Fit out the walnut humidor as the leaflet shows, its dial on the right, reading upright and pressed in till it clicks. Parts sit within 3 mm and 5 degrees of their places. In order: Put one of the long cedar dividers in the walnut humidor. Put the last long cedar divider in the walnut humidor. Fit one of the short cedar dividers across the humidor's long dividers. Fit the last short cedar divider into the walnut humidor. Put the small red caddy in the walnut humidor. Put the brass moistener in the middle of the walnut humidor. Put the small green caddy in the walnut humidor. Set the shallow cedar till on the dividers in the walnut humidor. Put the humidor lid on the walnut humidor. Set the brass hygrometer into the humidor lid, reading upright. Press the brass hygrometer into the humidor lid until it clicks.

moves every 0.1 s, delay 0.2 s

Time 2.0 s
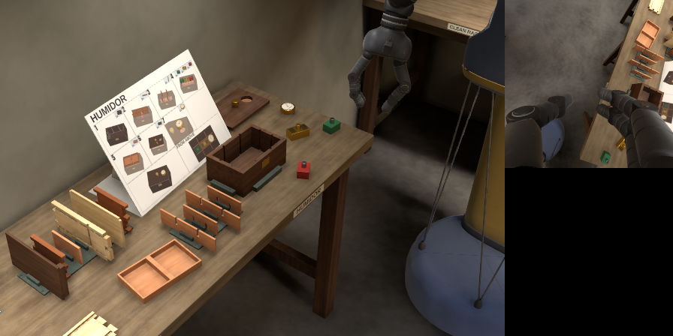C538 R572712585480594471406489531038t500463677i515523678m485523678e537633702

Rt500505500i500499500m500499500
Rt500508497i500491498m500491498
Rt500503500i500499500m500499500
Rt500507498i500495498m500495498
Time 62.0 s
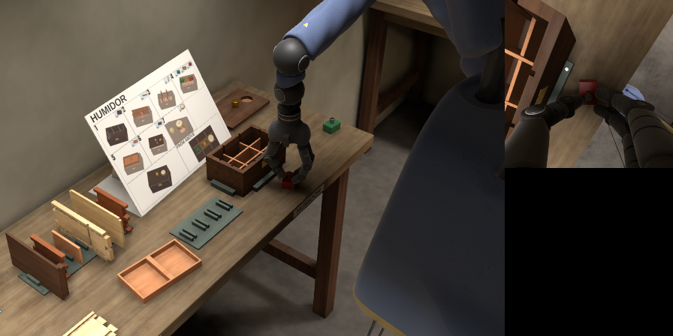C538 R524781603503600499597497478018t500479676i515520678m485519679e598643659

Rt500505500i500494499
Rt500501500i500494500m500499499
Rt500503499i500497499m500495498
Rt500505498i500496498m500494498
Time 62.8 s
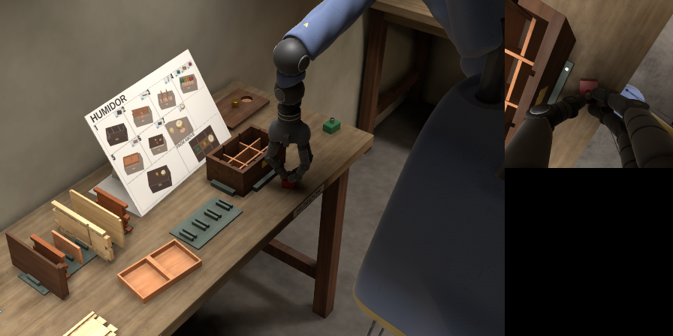C538 R524781603503600499597497478003t500485676i515513678m485508677e598643659

Ri500491496
Rt500508497i500490496m500497499
hold
Rt500510496i500489496m500497499
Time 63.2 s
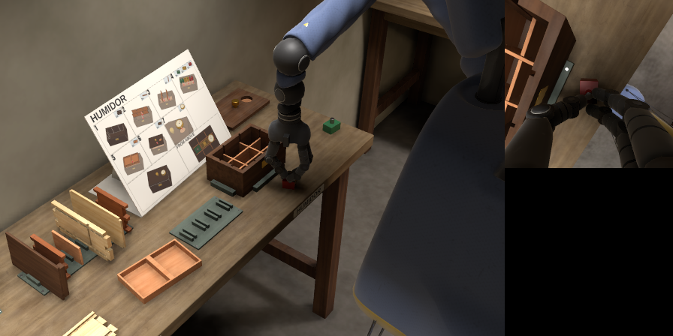C538 R524781603502600499597497478001t500486676i515514678m485505676e598643659

R500496498
R500491498t500511496i500487495m500497499
R500482499t500506497i500490496m500501500
R499471500501501501500t500506498
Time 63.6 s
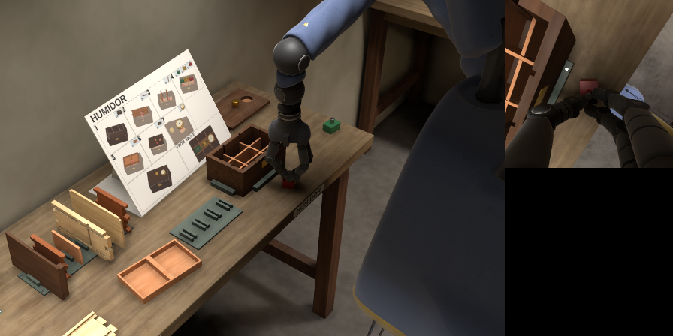C538 R524781602503600499597497478000t500487676i515514678m485503675e598643659

R497459503503503504500
R494449507505506508500e527470496
R487448516507512513500e533472497
R477456528509520518500t500508496i500488495m500499500e533483500
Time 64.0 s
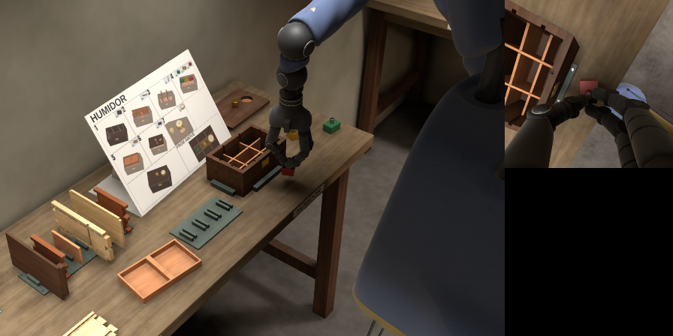C538 R524768604499600502597502475000t500487676i515514678m485504675e603637658

R469472539505526513500t500510495i500487495m500497499e520496503
R463487546496528502500t500512494i500485494m500496498e498506502
R464500543489525491500t500513494i500483493m500495498e477511500
R471508533486519484500t500512495i500484494m500497499e463513497
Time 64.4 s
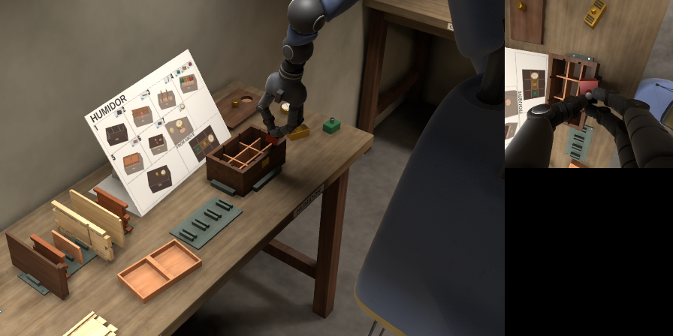C538 R513752617482598512583521449000t500487676i515514678m485503675e614628657

R481513520488512485500t500509496i500486494m500499500e462514496
R491521509493506491500t500507497i500488495m500501501e471517498
R498522503498503496500t500506498m500502501
R501517500500501499500t500505498i500489496m500502501
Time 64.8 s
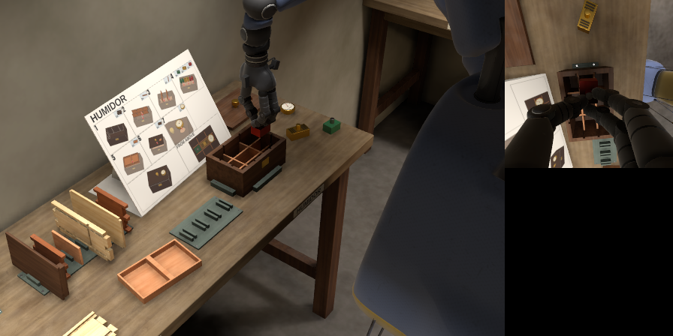C538 R503756630504600496569495428000t500488676i515514678m485501674e601632656

R500510499t500507497m500501500
R500507498t500506497m500501500
Rt500506498
hold
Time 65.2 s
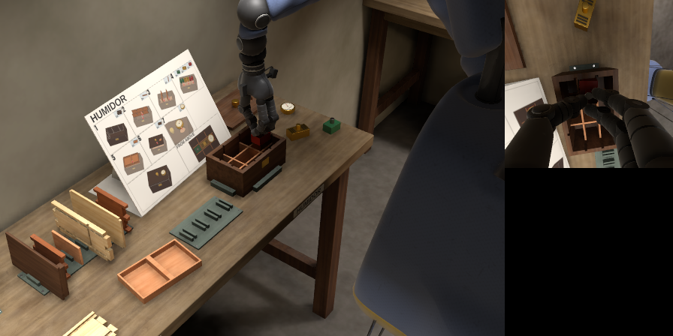C538 R503764630506600495568492427000t500487676i515514678m485503675e597637657

hold
R500499499
R500499499
hold
hold
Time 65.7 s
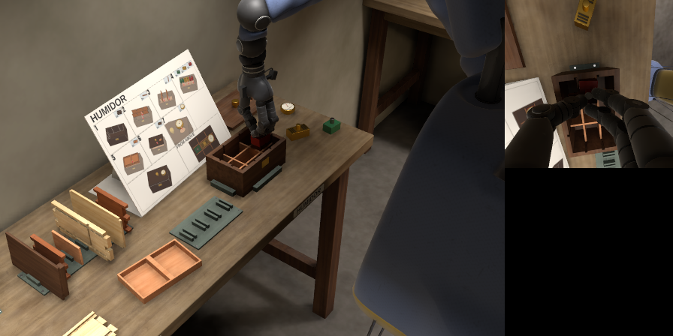C538 R503764630505600495568493427000t500487676i515514678m485504675e597638657

R501500498502498502500
R502502498505494505500
R503503498507491507500
R503503497505494506500
R502504497503498503500
